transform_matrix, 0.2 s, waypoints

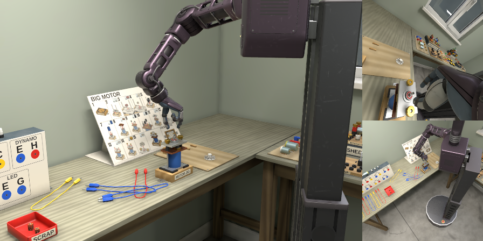R 367 -274 194, 1 0 -100, -91 -42 -1, 15, tips 12 20 104, 12 59 105, 5 36 62, -9 34 55, -18 33 49. Base. Camera 84 1118 599, 17 -95 -26, -98 -18 0
matrix: 0.424 -0.906 0.008 0.367 -0.906 -0.424 0.004 -0.274 0.000 -0.008 -1.000 0.194; gripper: 0.015; thumb: 0.012 0.020 0.104; index: 0.012 0.059 0.105; middle: 0.005 0.036 0.062; ring: -0.009 0.034 0.055; little: -0.018 0.033 0.049
base: 0.000 0.000 0.000

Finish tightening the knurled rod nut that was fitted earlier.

matrix: 0.954 -0.300 0.002 0.380 -0.300 -0.954 0.000 -0.252 0.002 0.000 -1.000 0.187; gripper: 0.014; thumb: 0.012 0.021 0.104; index: 0.013 0.057 0.105; middle: 0.005 0.037 0.062; ring: -0.009 0.034 0.056; little: -0.018 0.034 0.048
